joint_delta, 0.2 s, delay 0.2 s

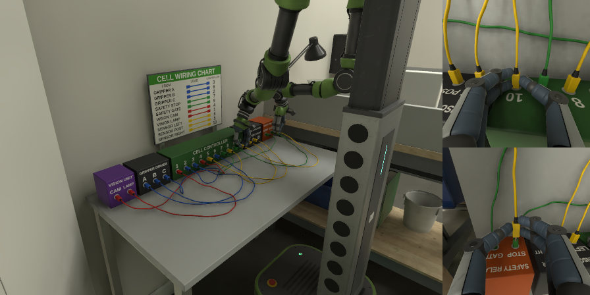R joints -3 -8 90 -34 -79 -87, 415 -250 880, 4 11 -99, -11 99 11, 8, tips 0 -13 144, 12 11 146, -12 12 146. L joints -36 22 48 -30 -87 -51, 479 -18 849, 3 -10 -99, 9 99 -10, 7, tips 0 12 144, 12 -13 146, -12 -11 146. Torso joints 826. Base. Camera -415 1040 1397, 65 -66 -38, -72 -70 -2

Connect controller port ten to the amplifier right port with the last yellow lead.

R500500500500500500492t500505498i500494498m500495498 L499497506500497499504t500503500i500498500m500498500 B500500500
